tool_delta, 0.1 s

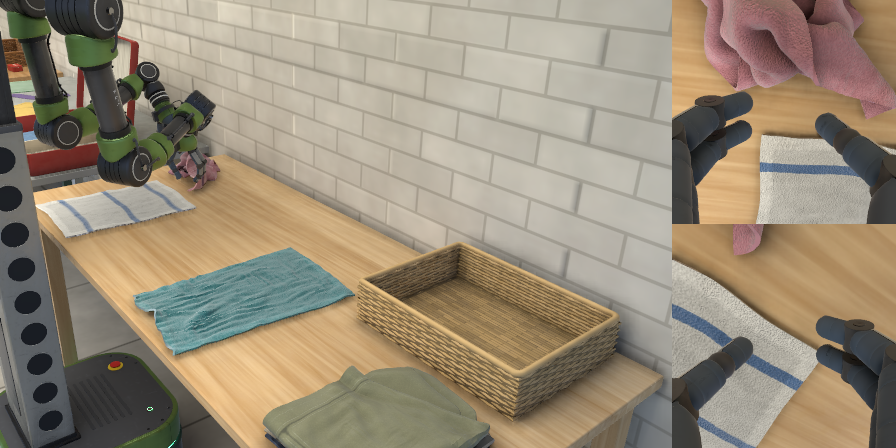R -437 690 1903, 5 99 13, 97 -2 -25, 45, tips 0 -32 146, 12 31 147, -12 31 146. L -519 658 2089, 14 98 12, 65 0 -76, 45, tips 0 32 145, 12 -30 147, -12 -31 147. Base. Camera 777, 1 41 91, 100 -2 0

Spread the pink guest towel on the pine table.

R535494512502498484499t500500500i500500500m500500500 L542480510500498499500t500500500i500500500m500500500 B500500500
